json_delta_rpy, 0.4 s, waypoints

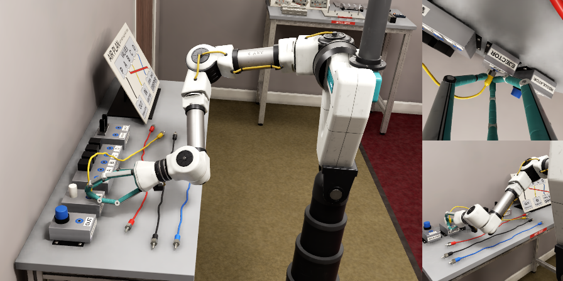R 669 93 72, 92 5 -38, -7 100 -2, 8, tips 0 -20 198, 3 4 198, -6 3 198. Base. Camera 284 1252 894, 5 -88 -47, -99 -9 7

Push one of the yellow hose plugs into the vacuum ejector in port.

{"arm": {"position": {"x": 2.6, "y": -7.4, "z": 8.4}, "rotation": {"roll": -1.5, "pitch": 22.8, "yaw": -0.9}, "grip": 0.08, "thumb": {"thumb_x": 0.0, "thumb_y": -4.0, "thumb_z": 0.2}, "index": {"index_x": 3.3, "index_y": 1.6, "index_z": -0.2}, "middle": {"middle_x": -3.3, "middle_y": 2.1, "middle_z": -0.4}}, "base": {"forward": 0.1, "left": 0.0, "turn_left": 0.0}}
